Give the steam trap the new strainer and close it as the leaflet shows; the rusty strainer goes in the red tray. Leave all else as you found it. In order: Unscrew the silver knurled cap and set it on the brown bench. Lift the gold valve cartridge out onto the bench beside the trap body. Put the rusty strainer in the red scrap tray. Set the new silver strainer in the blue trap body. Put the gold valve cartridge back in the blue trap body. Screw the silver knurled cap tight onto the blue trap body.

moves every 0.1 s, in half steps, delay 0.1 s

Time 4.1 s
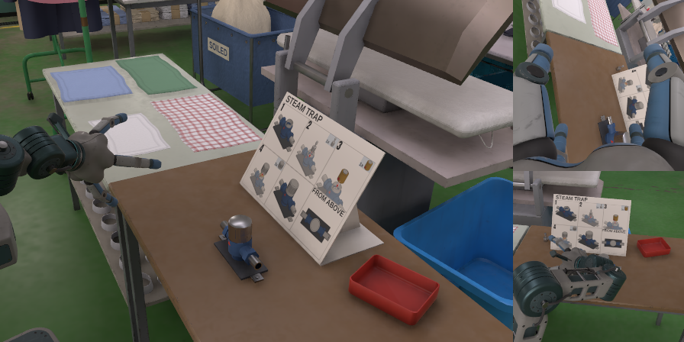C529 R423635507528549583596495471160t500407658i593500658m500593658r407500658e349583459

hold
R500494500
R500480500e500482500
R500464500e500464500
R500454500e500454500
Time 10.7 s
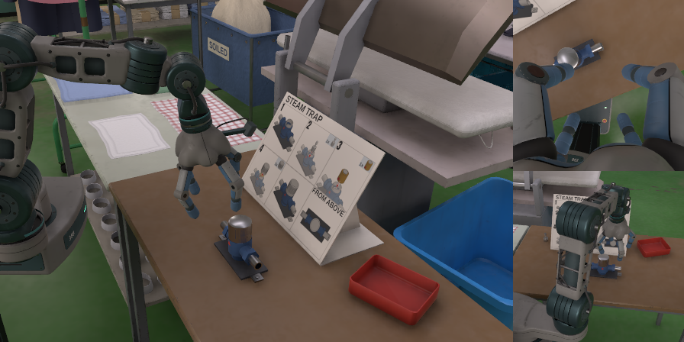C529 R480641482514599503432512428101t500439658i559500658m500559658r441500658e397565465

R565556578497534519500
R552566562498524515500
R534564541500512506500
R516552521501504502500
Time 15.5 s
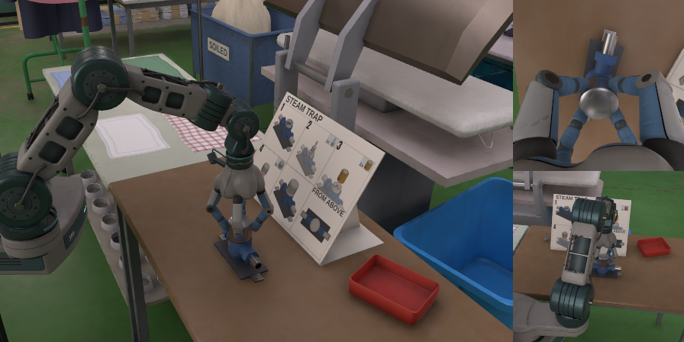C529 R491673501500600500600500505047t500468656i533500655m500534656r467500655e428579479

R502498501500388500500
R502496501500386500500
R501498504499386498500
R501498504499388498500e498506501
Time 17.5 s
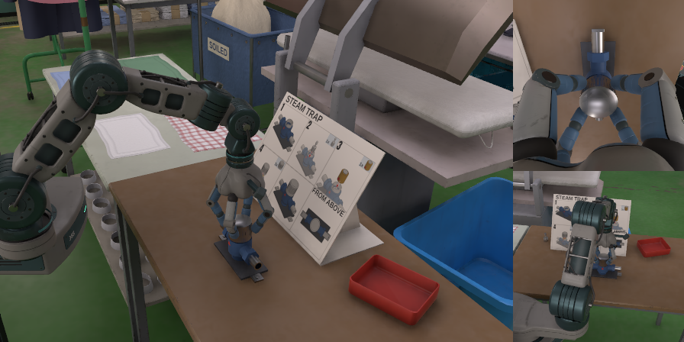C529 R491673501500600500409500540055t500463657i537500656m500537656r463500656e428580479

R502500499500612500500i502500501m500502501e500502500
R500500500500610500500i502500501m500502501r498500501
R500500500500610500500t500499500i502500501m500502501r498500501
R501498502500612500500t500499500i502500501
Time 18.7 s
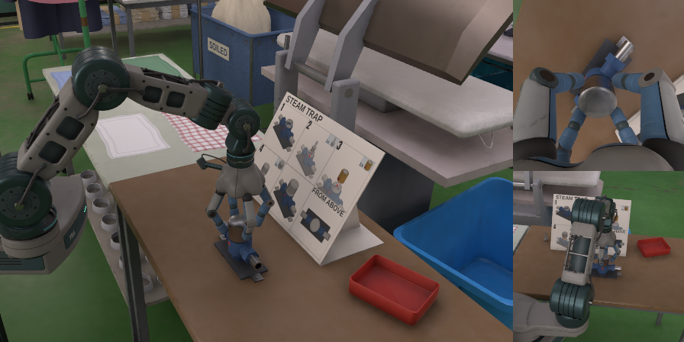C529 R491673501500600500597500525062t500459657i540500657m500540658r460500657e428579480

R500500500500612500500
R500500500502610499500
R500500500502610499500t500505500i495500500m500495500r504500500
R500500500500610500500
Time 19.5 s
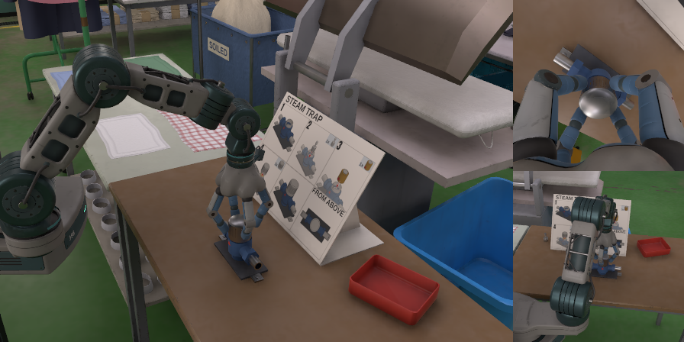C529 R491672501500600500530500405052t500465658i535500658m500536658r463500657e429578480

Rt500509497i486500495m500485495r513500496
R500500500500492500500t500519492i472500487m500470487r527500488e497510497
R500500500500454500500t500526487i462500478m500460478r538500479e499508498
R498500501500412500500m500462479r537500480
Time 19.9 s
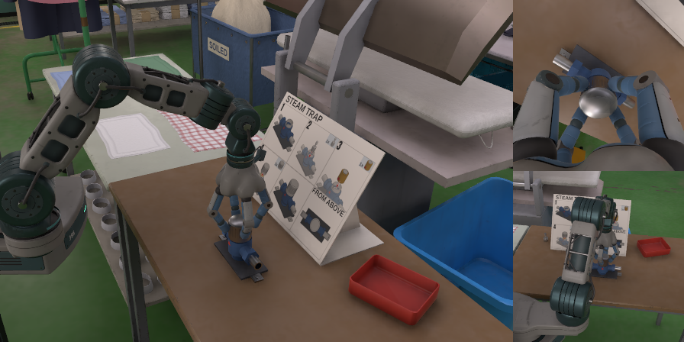C529 R491673501500600500531500405048t500467657i532500657m500534657r466500657e429578480

R500500500500392500500i463500479
R500498500500390500500
R500498500500390500500t500524489
R500498500501388502500e499506496
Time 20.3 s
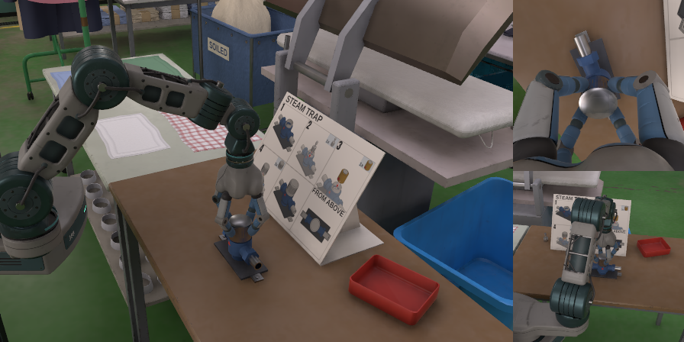C529 R491673501501600500586499448046t500468657i532500657m500533657r466500657e428578480

R500498500501388502500
R502498499500388500500
R502498499500388500500
R502498499498390501500
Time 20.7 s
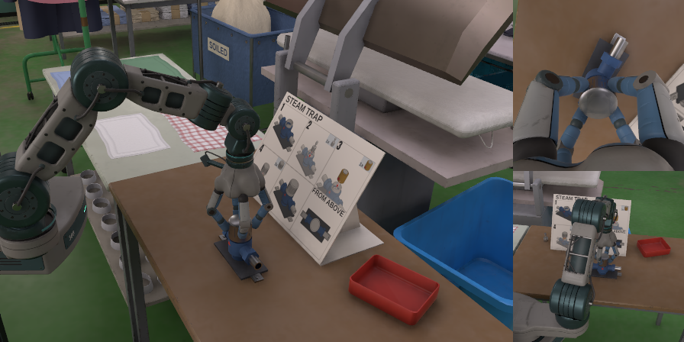C529 R491673501500600500596500528046t500468657i532500657m500533657r466500657e428579479

R502498499498390501500e498506501
R502498499500388500500
R502498499500388500500
R502498501498390501500
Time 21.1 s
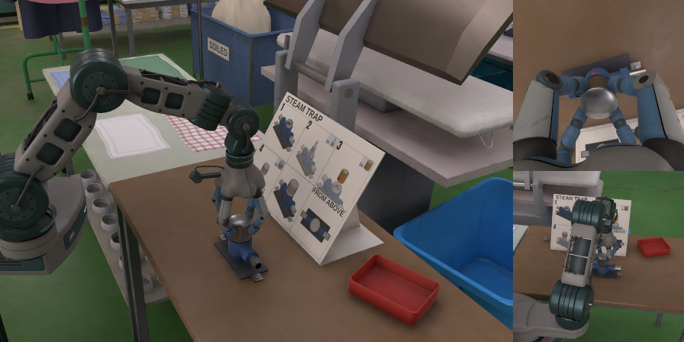C529 R491672501500600500544500590046t500468657i532500657m500533657r466500657e428580479

R502498501498390499500
R502498501499388498500
R502498501500388500500e499508498
R502498501498388501500
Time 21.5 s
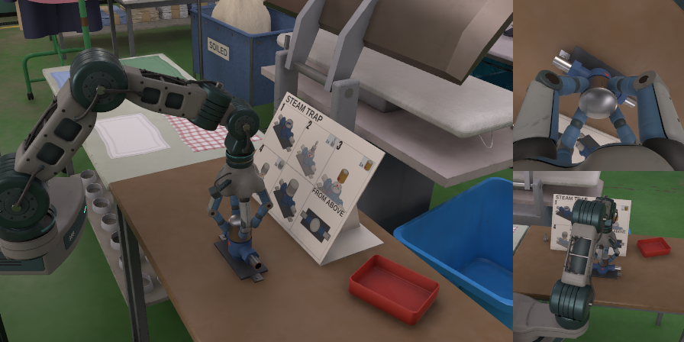C529 R491672500500600500465500594046t500468657i532500657m500533657r466500657e428579479

R501498502499388498500
R501498502499390498500t500518492i471500486m500471486r528500487
R501498502499390498500t500506498i490500497m500490497r510500497
R501498502499396498500t500499500i501500500m500501500r499500500
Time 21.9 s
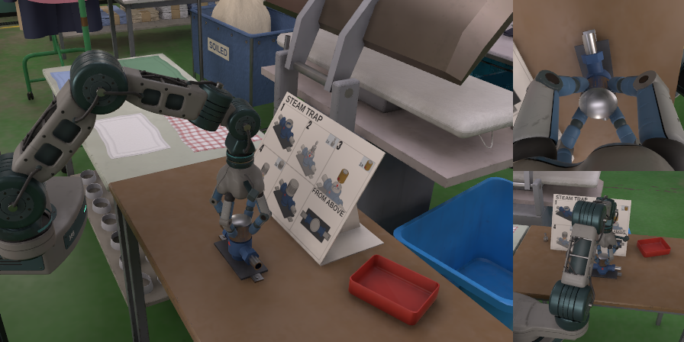C529 R491672500500600500407500538047t500467657i532500657m500533657r466500657e428580479

R501500502500434500500t500497500i503500500m500503500r497500500
R501500502500482500500t500495500i504500500m500505500r495500500
R501500502500542500500t500494500i507500500m500506500r494500500e498508499
R498500501500588500500i507500499r496500500
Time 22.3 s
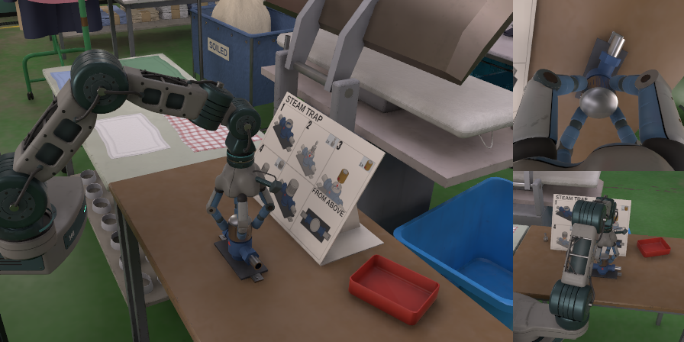C529 R491672501500600500400500490054t500464657i536500658m500537657r463500657e428580479

R499500498500608500500i504500500
R500500500500610500500i501500500m500501500
R500500500500612500500
R499500498500612500500i499500500
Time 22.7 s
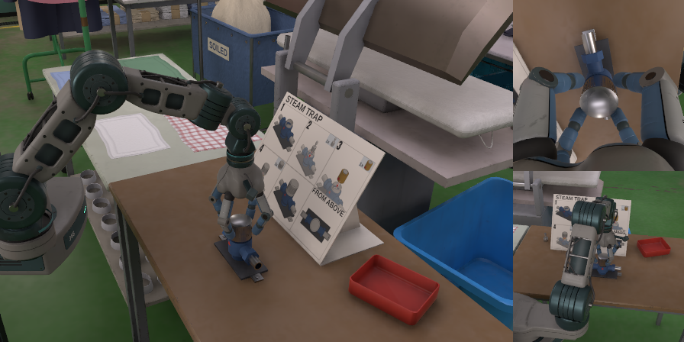C529 R491672501500600500418500558063t500459657i542500657m500541658r459500657e428580479

R500500500500612500500
R501500502500610500500e502504501
R500500500500610500500
R499500498500612500500
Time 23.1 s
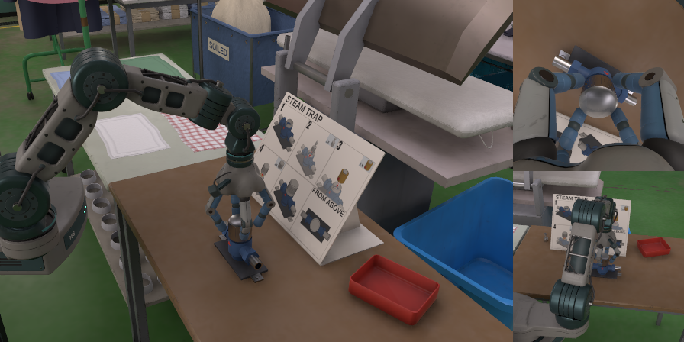C529 R491672501500600500488500599063t500459657i541500657m500541658r459500657e428580479

R500500500502612499500
R501500502502610499500
R499500498500610500500e498504499
R500500500500612500500
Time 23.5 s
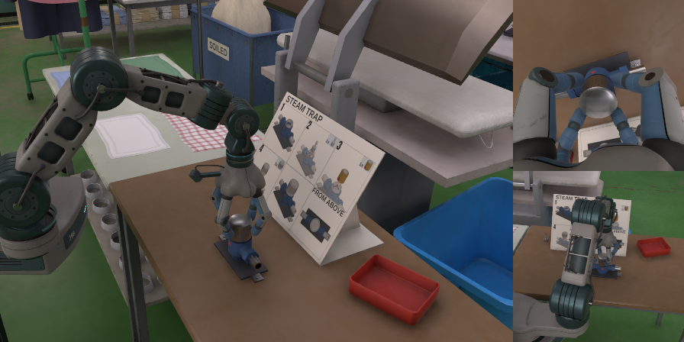C529 R491672501501600500565500576063t500459657i541500657m500541658r459500657e428579479

R500500500502612499500
R500500500502610499500
R500500500501610502500
R500498500500610500500
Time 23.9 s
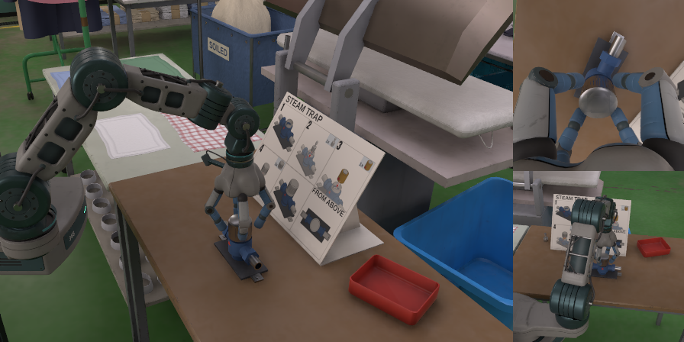C529 R491672501501600500600499504063t500459657i541500657m500541658r459500657e428579479

R500500500500612500500
R500500500502612499500t500504500i495500500m500495500r504500500e499504496
R500500500502610499500
R499500498500602500500i495500500m500495500r504500500
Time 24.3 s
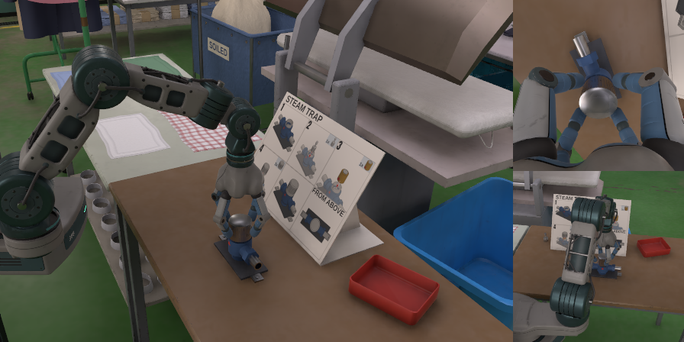C529 R491672501500600500571500429062t500460657i540500657m500540658r460500657e428579480

R500500500500566500500t500504500i495500500m500495500r504500500
Ri495500500m500495500r504500500
Rt500504500i495500500m500495500r504500500
Rt500503499i493500498m500493498r506500498
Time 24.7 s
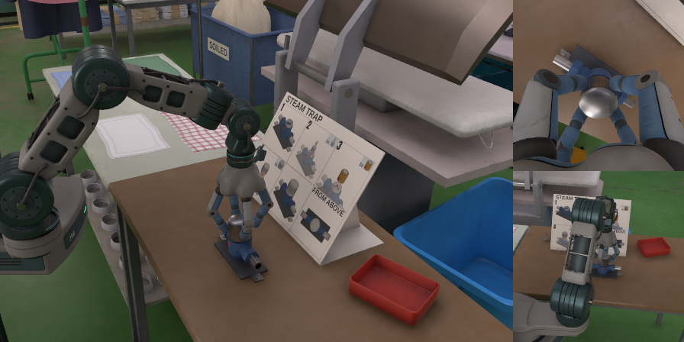C529 R491672501500600500528500404051t500465657i535500658m500535658r464500657e428578480

R500500500500492500500t500513495i478500491m500478491r521500492
R500500500500454500500t500522490i466500482m500465482r534500483
R500498500500414500500t500524489i462500479m500462479r537500480
R500498500500392500500
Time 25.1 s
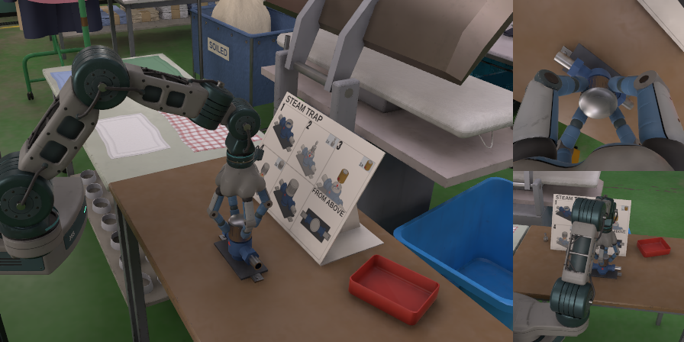C529 R491672501500600500542500409047t500467656i533500657m500533657r466500657e428578480

R500498500500388500500
R500498500500388500500e497506497
R500498500500390500500
R500498500500390500500
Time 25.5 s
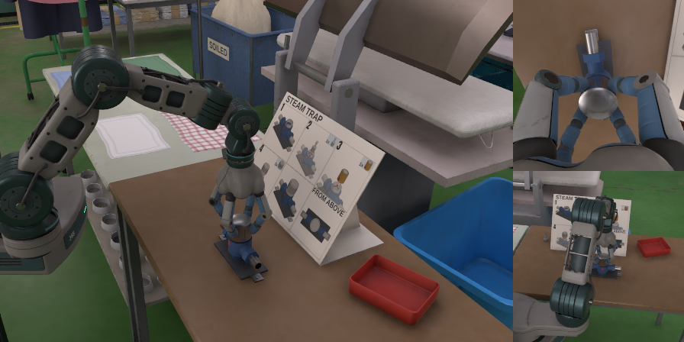C529 R491672501500600500595500467046t500467656i532500657m500533657r467500657e428579479

R500498500500388500500
R500496500500388500500
R500496500498388501500e498506501
R500498500498390501500
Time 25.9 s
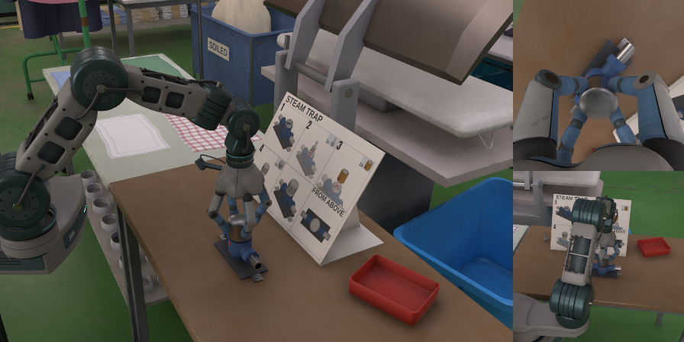C529 R491672501500600500588500547046t500467656i532500657m500533657r467500657e428579479

R500498500500390500500
R502498499500388500500
R502498499500388500500
R500498500499390498500
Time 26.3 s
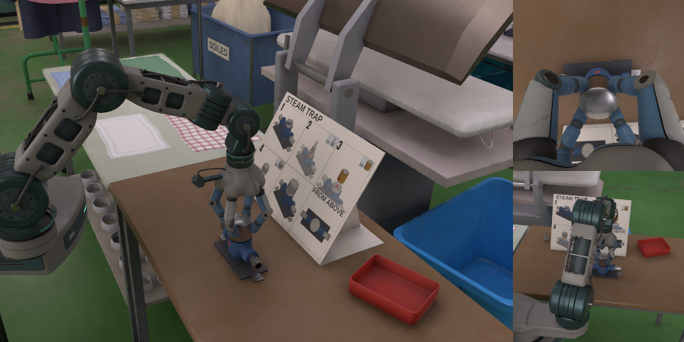C529 R491672501500600500525500597046t500467656i532500657m500533657r467500657e428580479

R500496500499390498500e493506498
R502496501498388499500
R502498501498388501500
R502498501500388500500
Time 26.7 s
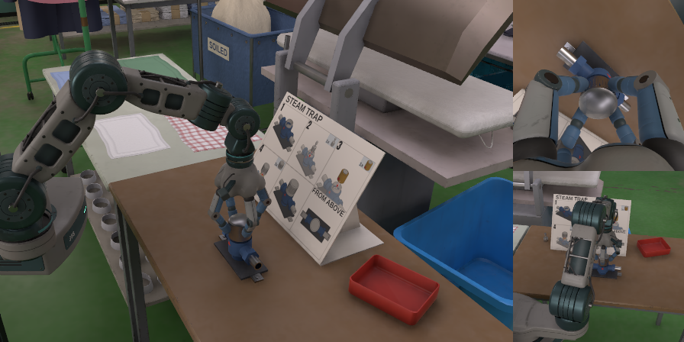C529 R491672501500600500446500584046t500467656i532500657m500533657r467500657e428580479

R501498502500388500500t500517493i471500486m500471486r528500487
R501498502499388498500t500506498i490500496m500490496r510500497
R501498502499396498500t500499500i501500500m500501500r499500500
R501498502500434500500t500497500i503500500m500503500r497500500
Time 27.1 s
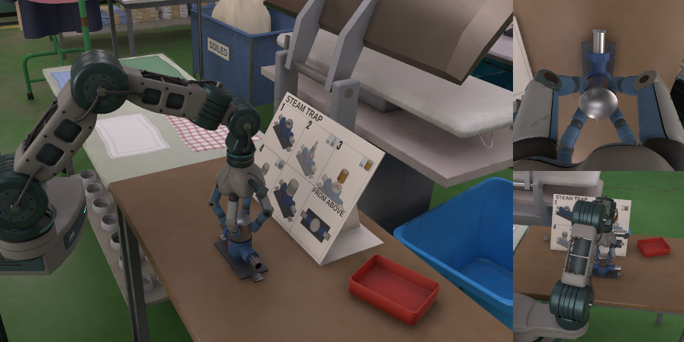C529 R491672500500600500402500517047t500467656i533500657m500533657r467500657e428580479

R500498500500484500500t500495500i504500500m500504500r495500500
R500500500500542500500e495504497
R500500500500588500500t500499500i502500500m500502500
R500500500500608500500t500499500i503500500m500503500
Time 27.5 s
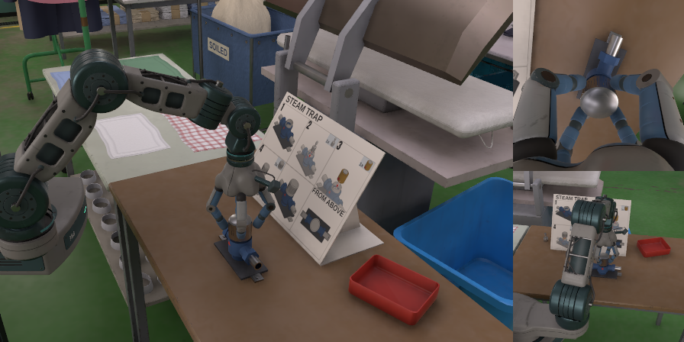C529 R491672501500600500400500501056t500462656i537500657m500537657r462500657e428580479

R500500500500612500500t500499501i503500500r499500500
R498500499500612500500t500498501r499500500
R500500500500612500500t500498501r498500500e498502499
R500500500500612500500m500501500
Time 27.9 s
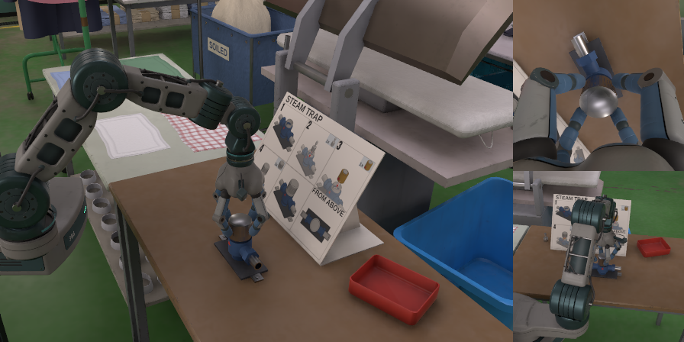C529 R491672501500600500432500574060t500461657i540500657m500540658r461500657e428579479

R500500500502610499500
R500500500502610499500
R500500500500612500500
R500500500500612500500e500504500
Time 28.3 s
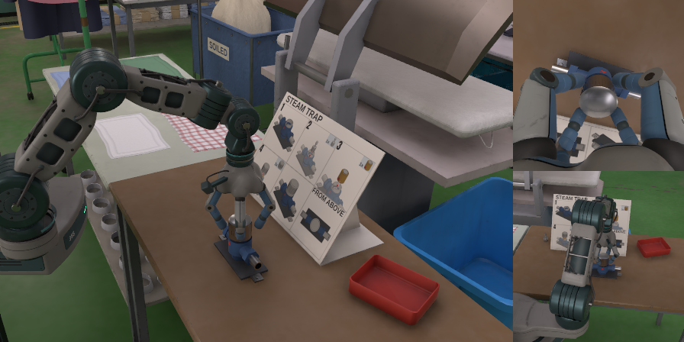C529 R491672501501600500508500600062t500460657i540500657m500541658r459500657e428579479

R500500500500610500500
R499500498502610499500
R500500500502610499500
R500500500501612502500
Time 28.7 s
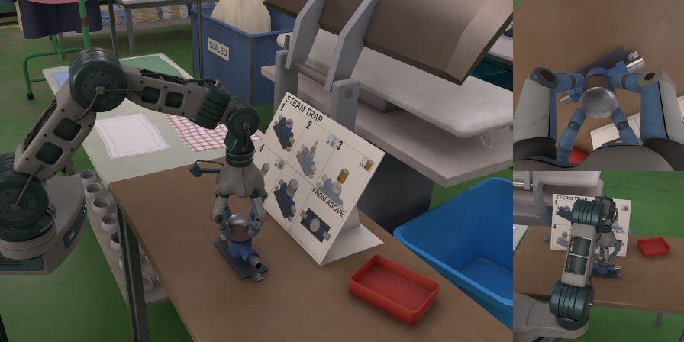C529 R491672501501600500579500562062t500460657i540500657m500541658r459500657e428579479

R500500500501612502500
R500500500500610500500e498502499
R500500500499610498500
R499498498501612498500
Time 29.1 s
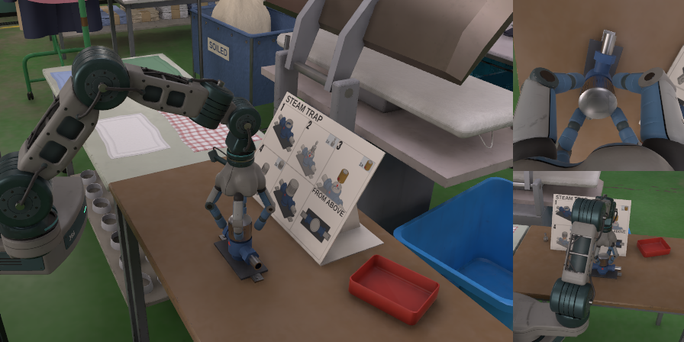C529 R491672501500600500599500484062t500460657i540500657m500541658r459500657e428579479

R500500500502612499500t500505500i495500500m500495500r504500500
R501500502502610499500
R500500500500604500500t500505500i495500500m500495500r504500500
R500500500500566500500t500505500i495500500m500495500r504500500
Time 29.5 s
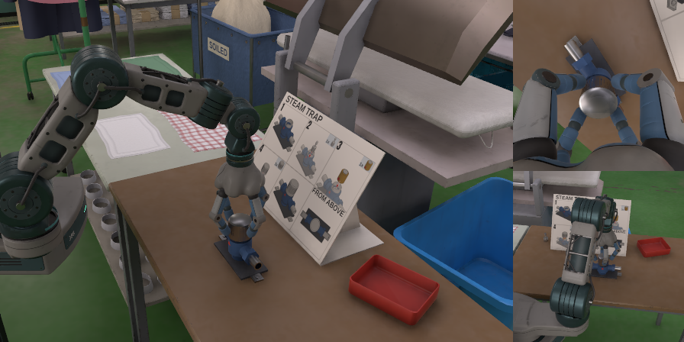C529 R491672501500600500555500417056t500463657i537500657m500538658r461500657e428578479

Rt500505500i495500500m500495500r504500500
Rt500501500i495500500m500499500r504500500
Rt500505498i492500497m500491497r507500498
R499500498500492500500t500515493i477500490m500476490r522500491
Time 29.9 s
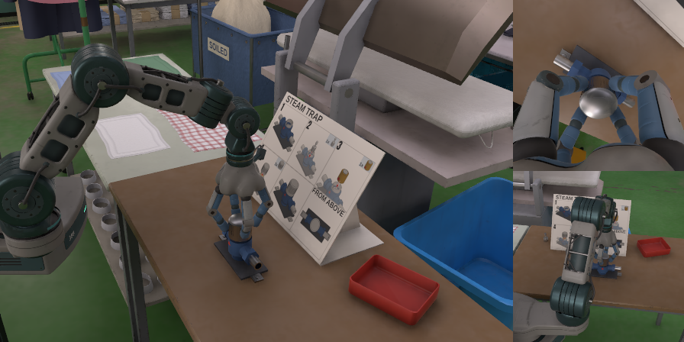C529 R491672501500600500529500404051t500466658i534500658m500536658r464500657e428578480

R499500498500454500500t500524488i465500481m500463481r535500482e499510496
R500498500500414500500t500526488i463500480m500461479r537500481
R499498498500394500500t500525488i464500480
R500496500500388500500
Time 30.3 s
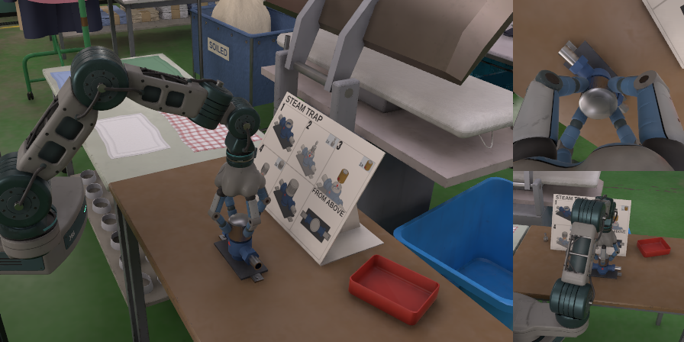C529 R491672501500600500558500418047t500468656i532500657m500534657r466500657e428579479

R500496500500388500500
R500496500500388500500t500524489
R502496499498388501500
R502496499498388501500e500508500
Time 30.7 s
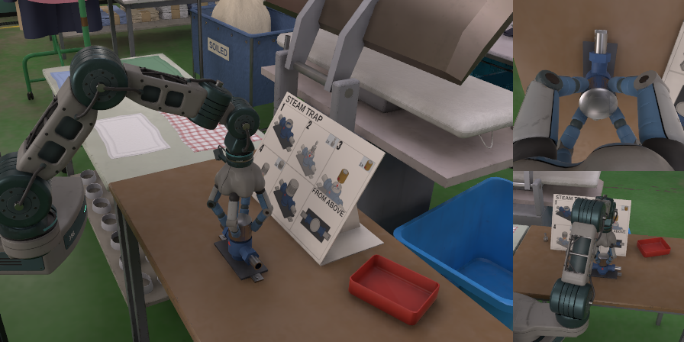C529 R491672501501600500599500487047t500468656i532500657m500534657r466500657e428578479

R502496499500390500500
R502496499500390500500
R502496499498388501500
R502494499498388501500
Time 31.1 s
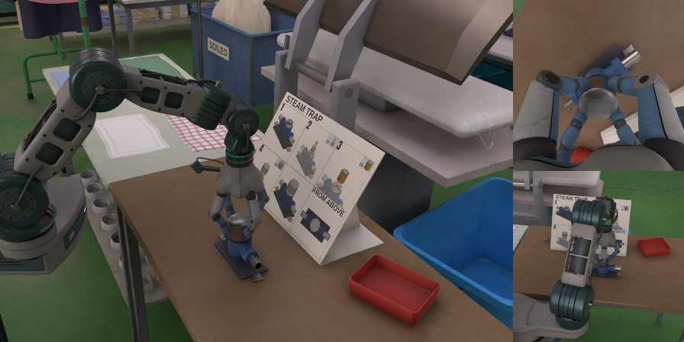C529 R491672501500600500577500564047t500468656i532500657m500534657r466500657e428579479

R502494499500390500500
R502494501499390498500
R502494501499388498500e496504499
R502494501499388498500
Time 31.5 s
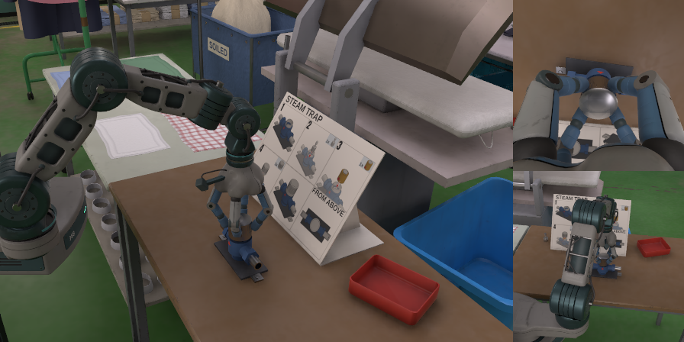C529 R491672500500600500505500600047t500468656i532500657m500534657r466500657e428579479

R502494501499388498500
R502494501498388499500
R501494502498388499500
R501492502500388500500e498504499
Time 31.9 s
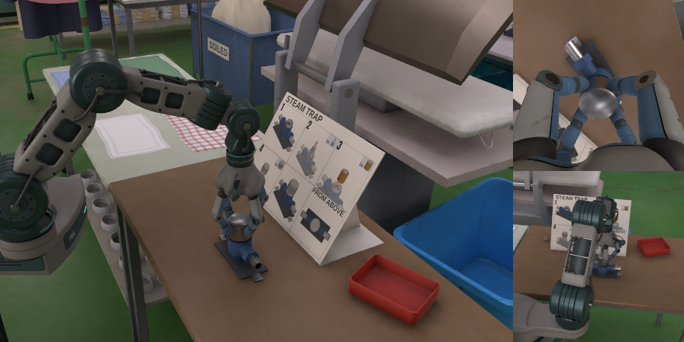C529 R491672500500600500430500571047t500468656i532500657m500534657r466500657e428580479

R501492502500388500500e498506499
R501492502499396498500e494500500
R499498502499436498500
R500500500500476500500
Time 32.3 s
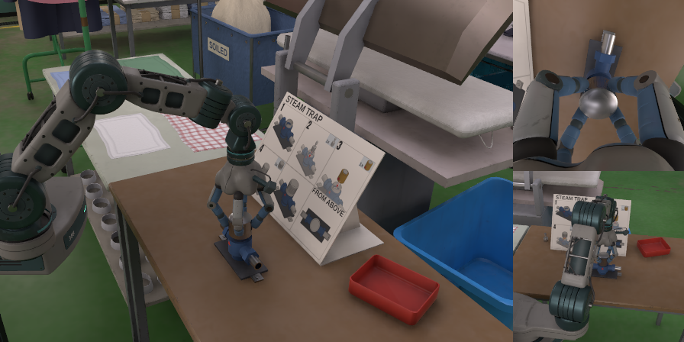C529 R491671501500600500400500499047t500468656i532500657m500534657r466500657e427580479

R500500500
hold
R498496501
R500482500
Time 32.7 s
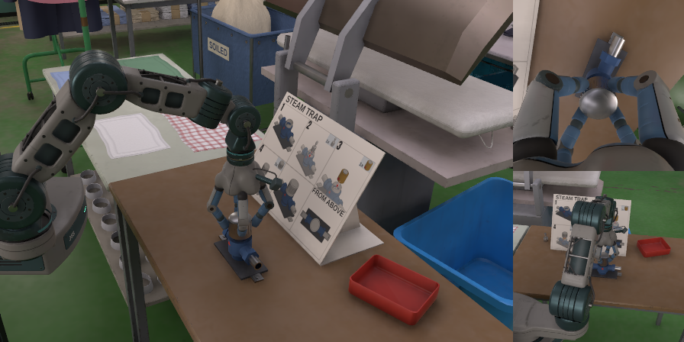C529 R491671501500600500401500488047t500468656i532500657m500534657r466500657e427580479

R500466500
R498450499500504500500
R495440491500510500500
R489452476500520500500
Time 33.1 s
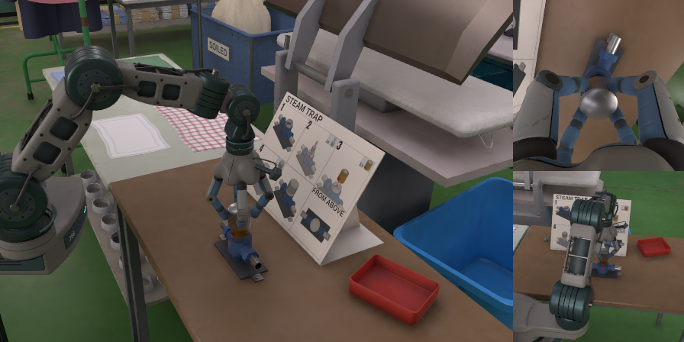C529 R491663500500600500400500490047t500468656i532500657m500534657r466500657e426578478

R480474458500534500500
R469494434500556500500
R463508419500578500500
R461526417501590502500
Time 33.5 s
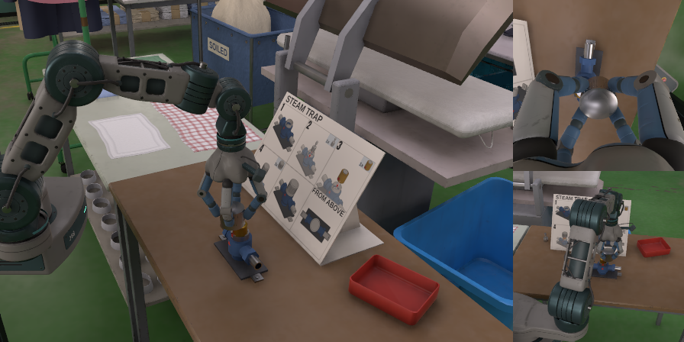C529 R486659490501600500403501523047t500468656i532500657m500534657r466500657e419574473

R465544426501592502500e472504466
R475566445500588500500
R481582462500580500500
R491592482500556500500
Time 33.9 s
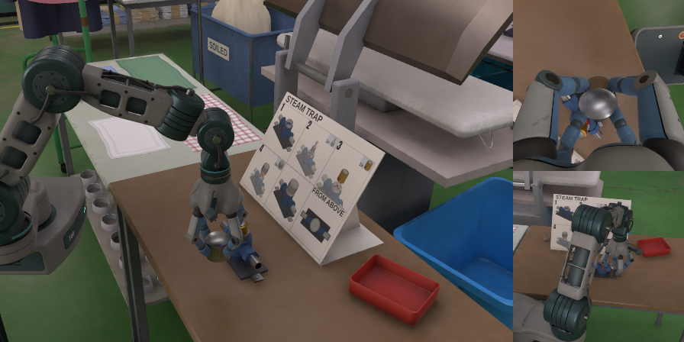C529 R479670475500600500437500578047t500468656i532500657m500534657r466500657e414575467

R498588492500532500500
R499568498500514500500
R500546500t500518493i471500486m500470486r528500487
R501520502499500498500t500506498i490500497m500489497r510500497
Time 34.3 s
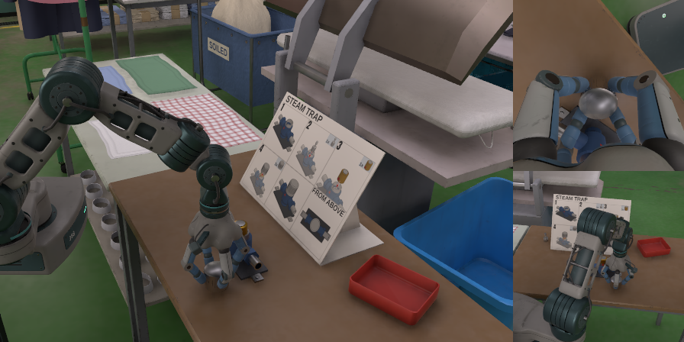C529 R479687474499600500456500590047t500468656i532500657m500534657r466500657e420580466

R501504502t500499500i501500500m500501500r499500500
Rt500497500i503500500m500503500r497500500
Rt500496500i505500500m500505500r495500500
Rt500491500i510500500m500509500r491500500
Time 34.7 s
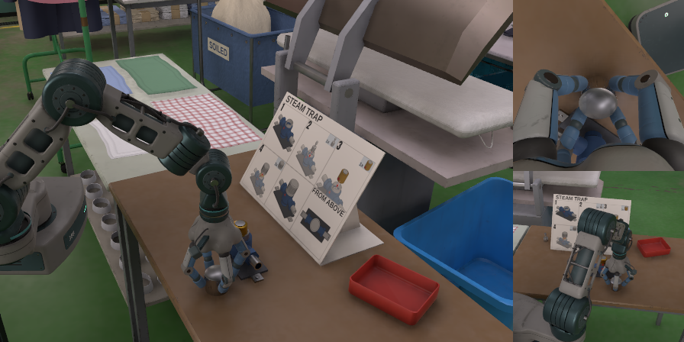C529 R479689474500600500456500590053t500465657i535500657m500536658r463500657e421581467

Rm500507500r493500500
Ri505500500r496500500
Rm500501500
hold
hold
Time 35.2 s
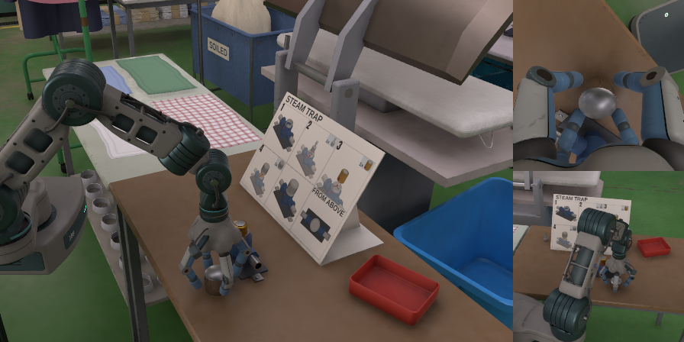C529 R479689474500600500456500590068t500456657i543500657m500544658r456500657e421581467

R500476500
R500448500500504500500t500504501i495500500m500494500r504500501
R500418500500518500500
R501402502500532500500t500504500i495500500r505500500
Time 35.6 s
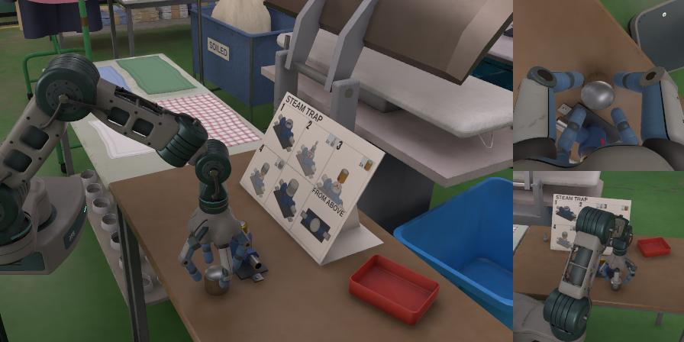C529 R479681474500600500458500591064t500458657i541500657m500541658r458500658e419578466

R506406513500540500500t500505500i496500500m500496500r506500500
R514422529501544502500t500507498i491500497m500490497r510500497
R525450555501548502500t500503500i498500500m500498500r503500500e514502521
R535472575501550502500t500507497i488500496m500488496r512500496e531512531
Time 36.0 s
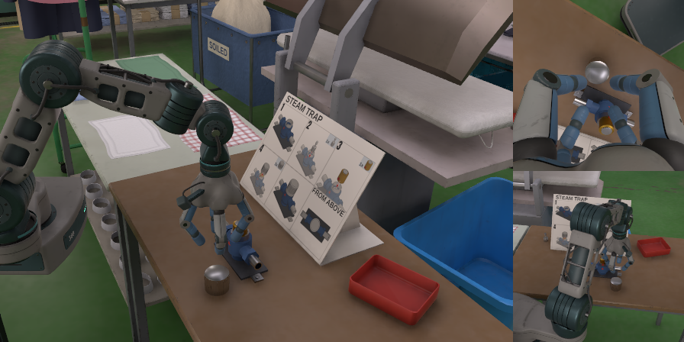C529 R481663478501600500487500599049t500465657i534500656m500533657r466500657e413573467

R541490590501550502500t500499501i502500501m500503501r498500501
R544502594500546500500
R535518574500534500500
R521524546500522500500
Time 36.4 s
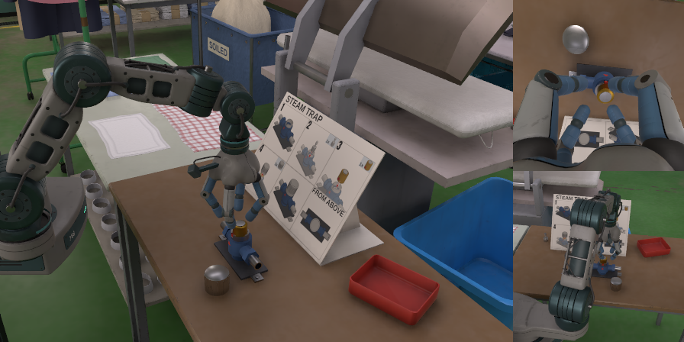C529 R489662497500600500522500598049t500465657i533500657m500534657r466500657e422576475

R509516518
R504506505
hold
hold
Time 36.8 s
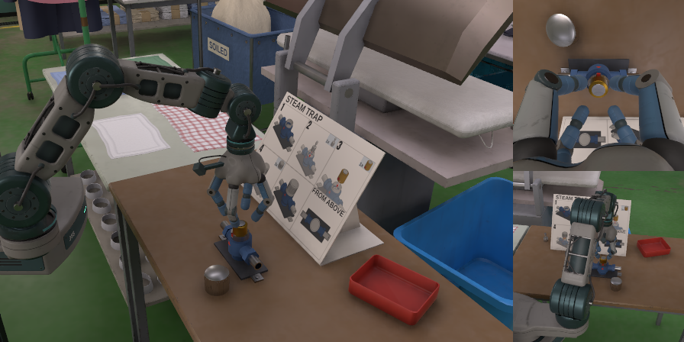C529 R491665501500600500528501596052t500465658i535500657m500535657r465500657e426578479

R500520500
R500538500
R498540499
R498528499
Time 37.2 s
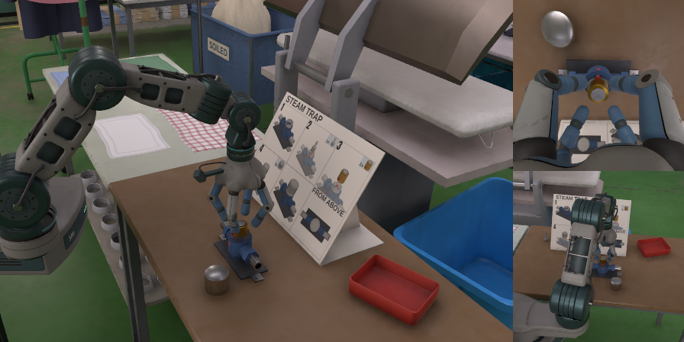C529 R491670501500600500528500596052t500465658i535500657m500535657r465500657e427579479

R499514498
hold
R500500500500502500500
Rt500505500i496500500m500496500r505500500
